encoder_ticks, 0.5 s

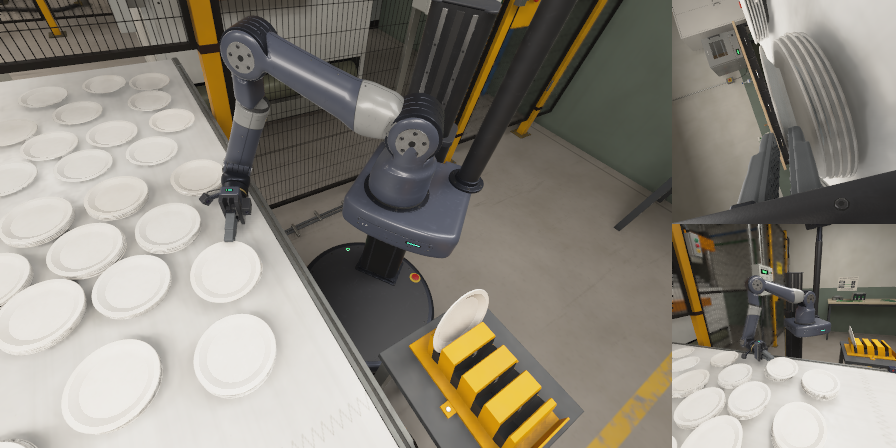R joints 80 80 80 68 87 -71, 327 -322 811, 85 50 -18, -16 -8 -98, 11. Torso joints 529. Camera 669 70 1438, -62 -22 -75, -42 90 8
2956,2954,2964,2818,3036,1241,11,529

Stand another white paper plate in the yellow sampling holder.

2955,2952,2969,2820,3033,1239,0,529
